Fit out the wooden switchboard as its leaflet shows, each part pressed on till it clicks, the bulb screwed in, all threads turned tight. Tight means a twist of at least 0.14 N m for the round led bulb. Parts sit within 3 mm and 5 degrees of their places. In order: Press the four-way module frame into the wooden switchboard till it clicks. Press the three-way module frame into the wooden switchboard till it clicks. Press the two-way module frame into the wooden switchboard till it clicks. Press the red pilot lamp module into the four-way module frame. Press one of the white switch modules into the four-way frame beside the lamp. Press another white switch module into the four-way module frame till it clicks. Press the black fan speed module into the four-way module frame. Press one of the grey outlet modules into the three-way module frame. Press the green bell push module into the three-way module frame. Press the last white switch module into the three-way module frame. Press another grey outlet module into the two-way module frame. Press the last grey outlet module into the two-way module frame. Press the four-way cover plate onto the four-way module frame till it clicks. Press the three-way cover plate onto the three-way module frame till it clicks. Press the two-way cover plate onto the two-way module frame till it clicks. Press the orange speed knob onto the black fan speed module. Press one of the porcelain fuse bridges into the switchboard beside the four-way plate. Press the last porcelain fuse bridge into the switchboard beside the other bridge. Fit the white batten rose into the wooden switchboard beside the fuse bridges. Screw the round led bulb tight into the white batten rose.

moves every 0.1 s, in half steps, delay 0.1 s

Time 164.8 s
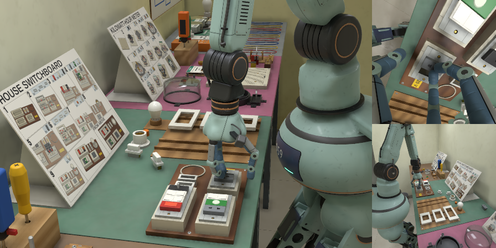C523 R518637500499600500402499521036t500440646i508504645m492503644e538491518

R504524499i501500503m499506504
R504514499i499500503m500507504
R502502502
R502488502i501500501m499502501
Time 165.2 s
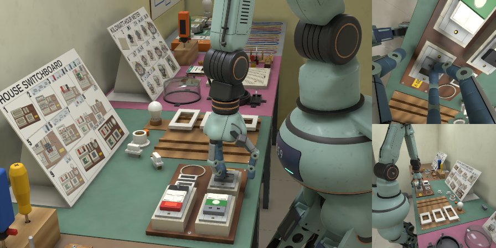C523 R519637500499600500402499521036t500440646i507505646m493504646e539491518

R500478502i503499500m497501500
R500480500i502500499m498498499
Ri501500500m499499500
Ri499500500m500499500
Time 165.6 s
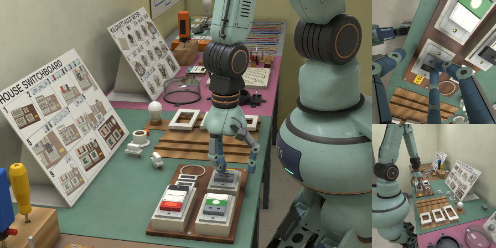C523 R519633500500600500402500521038t500440646i509505647m491506647e542489520

R500500500
R498496502i499500500
R494478511
R484462525500496500500
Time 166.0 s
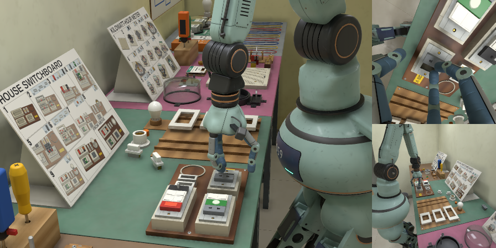C523 R519633500500600500402500521038t500440646i509505647m491505647e542489521

R464466558500488500500
R446478588500480500500
R434490602502476500500
R431496607502472502500
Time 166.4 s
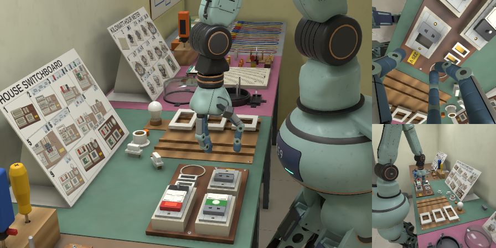C523 R509626514500600499401500510038t500440646i508505647m491505647e546485529

R431500609502468502500
R434500610504466501500
R431502609504464501500
R431502609502462500500
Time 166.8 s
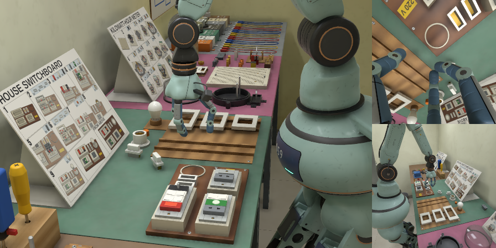C523 R494625537500600499401500486038t500440646i508505647m491505647e540487538

R433502609502462500500
R432500611502462502500
R433500607504460501500
R431502609504460501500
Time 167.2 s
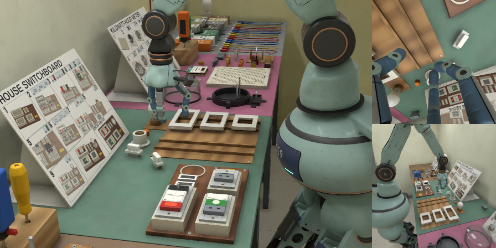C523 R479625560500600499409500459038t500440646i508505647m491505647e531492547

R431502607502460502500
R431500605502460502500
R430500603502460502500
R428502601502462500500
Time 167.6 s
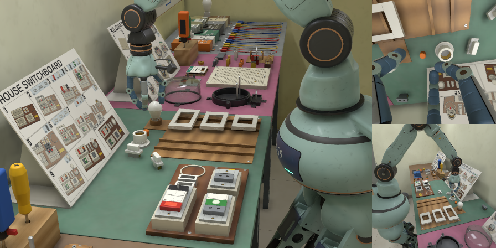C523 R464625583500600499426500433038t500440646i508505647m491505647e522500558

R425502600502464500500
R423502598502464502500
R416500595502466502500
R413502590502468502500
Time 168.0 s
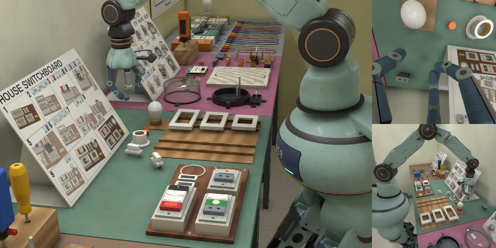C523 R447625604500600499447500415038t500440646i508505647m491505647e513513569

R414512584502472502500
R419524577500476502500
R436544557500480502500
R458562537502484502500
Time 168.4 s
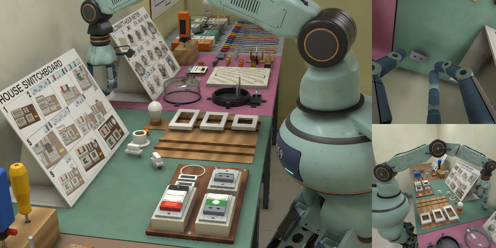C523 R429629622501600499465500406038t500440646i508505647m491505647e503537581

R477558519
R491546506500498502500
R496524501
R500510500
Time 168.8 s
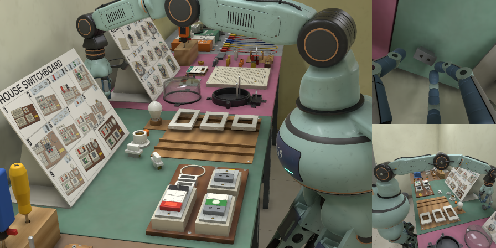C523 R425640625500600500470500404038t500440646i508505647m491505647e499556585

R500502500
hold
hold
R497506494500498500500
R496512489
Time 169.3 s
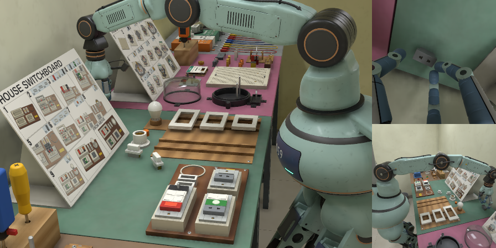C523 R425641625500600500470500405038t500440646i508505647m491505647e499556585

R496518491
R497520496
R500518500
R500512502
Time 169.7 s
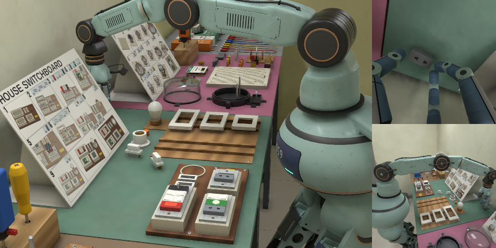C523 R424644624500600500471500404038t500440646i508505647m491505647e499558584

R501510504
R501508504
hold
hold
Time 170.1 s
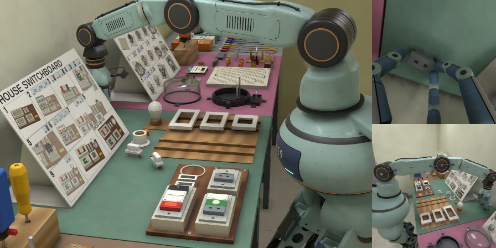C523 R425646624500600500471500404038t500440646i508505647m491505647e499560585

hold
Rt500512500
hold
hold
Rt500506500m501499500
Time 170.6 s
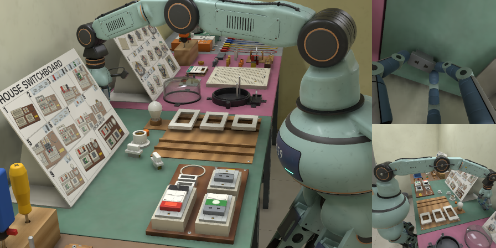C523 R425646624500600500471500404033t500448647i508505647m491505647e499560585

Rt500509500i500499499
Rt500511500i501498499m502497499
Rt500511499i501497498m502496498
Rt500511499i500494498m502494498
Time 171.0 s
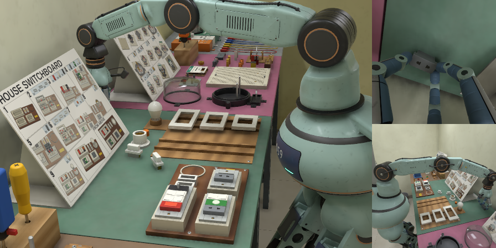C523 R425646624500600500471500404032t500451647i509507647m492507647e499560585

Rt500511498i499492498m501491497
hold
hold
R502476500
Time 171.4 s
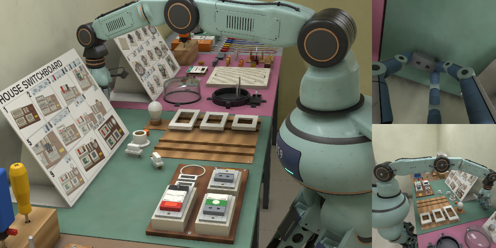C523 R425646624500600500471500404031t500451647i509506647m492506647e499560585

R506446497500504500500
R519420484500512500500
R536412467500520500500
R559432444500526500500
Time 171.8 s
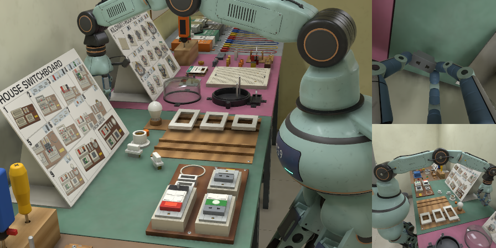C523 R427634622499600500465500406031t500451647i509506646m492506646e500549583

R578462428500530500500
R586486418500532500500
R587498414500534498500
R582502409500536498500
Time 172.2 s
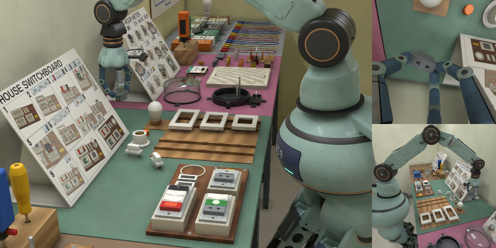C523 R444626607498600501445500417031t500451647i509506646m492506646e509519573

R577502404498538498500
R575502402498538498500
R573502401500540498500
R569502401500540498500
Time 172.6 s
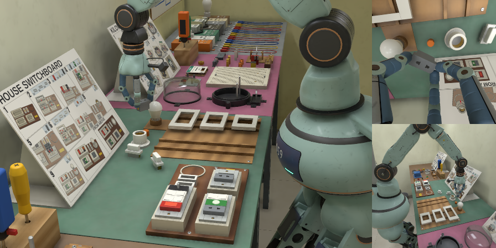C523 R461626586499600502423500436031t500451647i509506646m492506646e519504562

R566500400498540498500
R564500400498540498500
R566500398498540498500
R564502398500540500500
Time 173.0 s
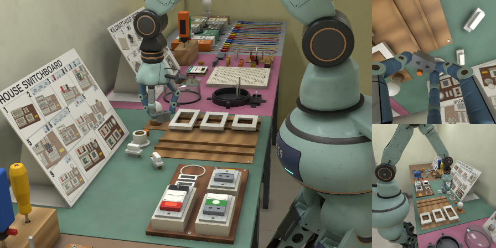C523 R476626564499600502408500462031t500451647i509506646m492506646e527495551

R566502396500540500500
R564500398498538498500
R564500398498536498500
R564500398498534498500
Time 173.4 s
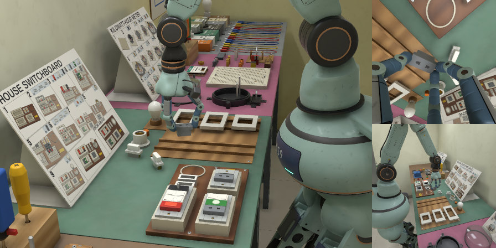C523 R491626542500600503400500491031t500451647i509506646m492506646e535489541

R566500396498534498500
R564502398498530498500
R560504401498526498500
R552506413498522498500
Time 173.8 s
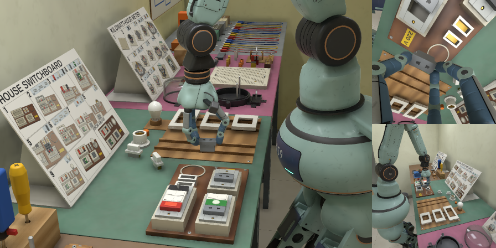C523 R506626520501600503401500514031t500451647i509506646m492506646e542486532

R543512429498516498500
R526522454
R512526477
R503518493
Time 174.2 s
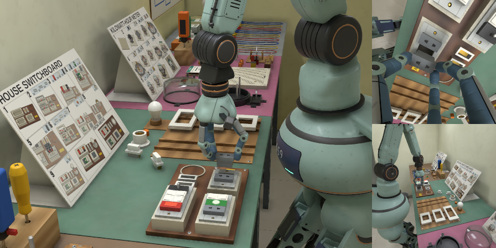C523 R514630508501600503403501524031t500451647i509506646m492506646e543487525

hold
hold
hold
R500506498498498502500
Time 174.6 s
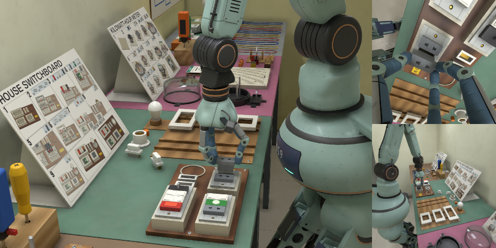C523 R514631507502600502403501524031t500451647i509506646m492506646e541488524

R500512498
R498514500498498502500
R498514500
R500512500
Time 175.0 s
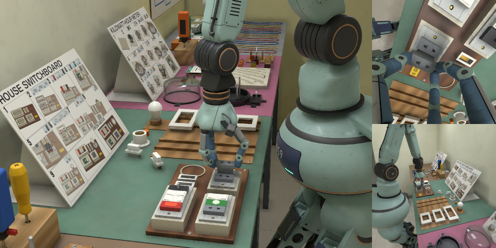C523 R514634507500600501403500522031t500451647i509506646m492506646e540489523

R500508500
R500506500
R500508500
R500512500
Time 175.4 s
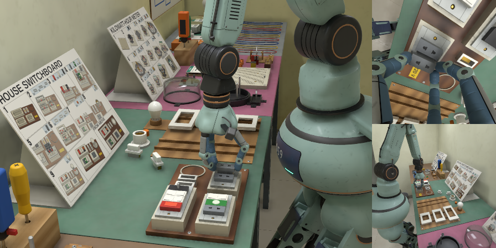C523 R514636507500600501403500523031t500450647i509505646m492506646e538490522

R500514500
R500514500
R498510500
hold
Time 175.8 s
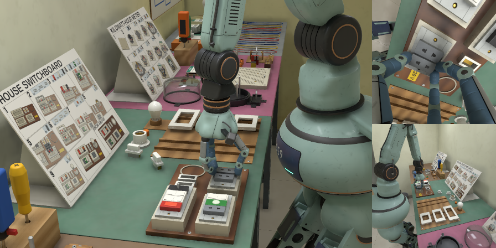C523 R514639507500600501403500522031t500450647i509505646m492506646e535492521

hold
hold
Rt500485500i499499501m499499501
Rt500477498
Rt500474496i498499501m499499501
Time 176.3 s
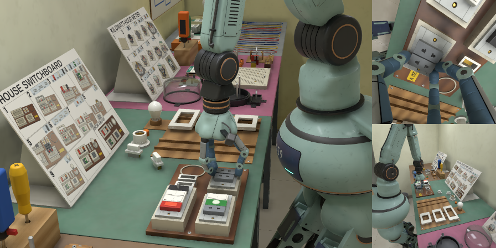C523 R514639507500600501403500522036t500443647i509505647m491505647e535493521

Rt500496500i498499500m500498500
Rt500509502i499499499m501498499
Rt500513502i500499497m502498498
Rt500508501i501500497m503498497
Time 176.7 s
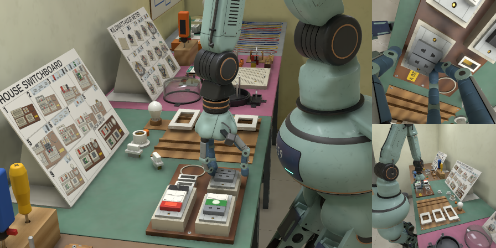C523 R514639507500600501403500522041t500435647i508505647m491505647e535492521

Rt500504500i502500497
hold
Ri501499501m501499499
Ri501499503m500499500
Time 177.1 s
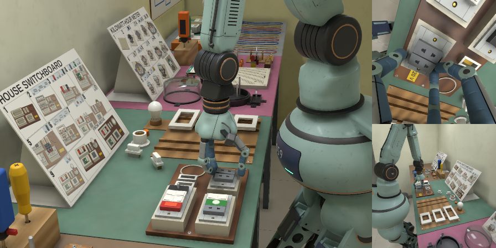C523 R514639507500600501403500522037t500441647i509505644m492505646e535493521

Ri500499503
R500500500i498499503m499499501
R496502501i497499502m499498502
R492500502i497499500
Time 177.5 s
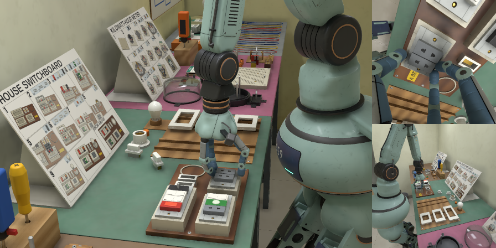C523 R514639507500600501403499522037t500441647i509504648m491505647e535493521

R493494503i497501499m500499500
R496486503i499502497m501501499
R500480500i501501499
R502480500i502501500
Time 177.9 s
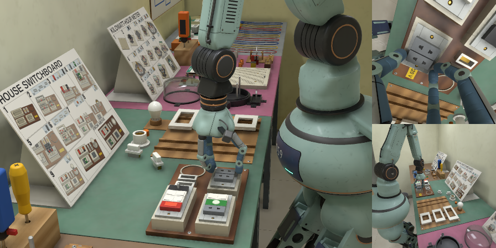C523 R513637508500600501403500522035t500441647i506505646m491504647e536492522

R508486498
R513492495i501500500
R523498494498498500500i501500500
R531502492
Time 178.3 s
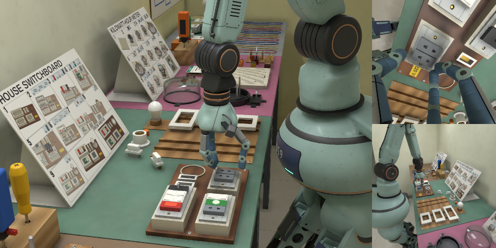C523 R515634507500600501403499522036t500441647i508505647m492505647e539489523

R527506493
R515508495
R507512497
R502514500
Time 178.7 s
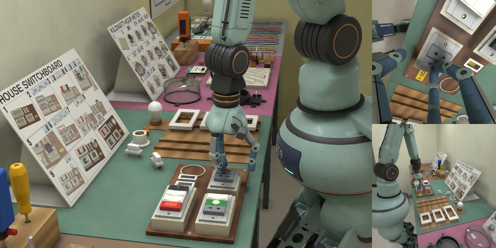C523 R520635506499600500402499522037t500441647i508505647m492505647e540489522

R500516500
R500518500
R502524500i501501502m499502502
R502530500500498498500i502502503m498504503
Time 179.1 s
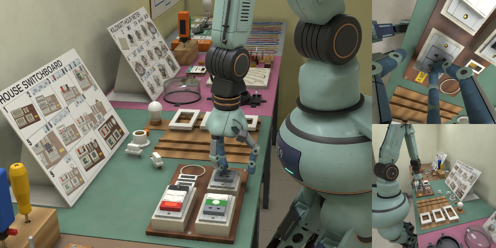C523 R520637506499600500402499522036t500441647i508504645m492504645e539490521

Ri502503504m498505504
R502526500i503504505
R502516500m500505504
R502504502
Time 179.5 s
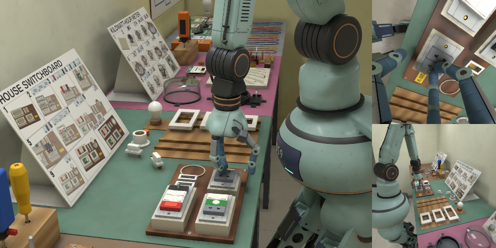C523 R520637506499600500402499521036t500441647i507505646m491504646e539490521

R500490502
R498480500i502499499m499499499
R498482500i500497497
R500492500i499498497
